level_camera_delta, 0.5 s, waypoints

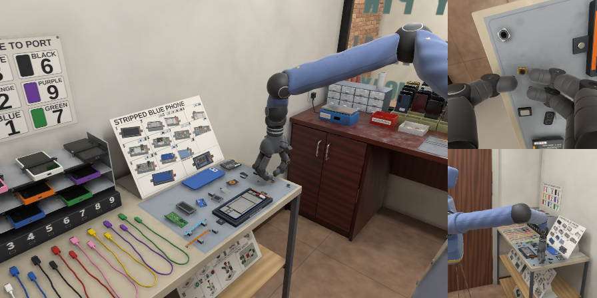R 181 614 1058, 0 100 0, -86 0 -51, 14, tips 0 -19 159, 15 18 160, -15 17 160. Base. Camera 636, 0 42 91, 100 1 0

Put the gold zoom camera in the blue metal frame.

R498517499501498500499t500500500i500500500m500500500 B500500500
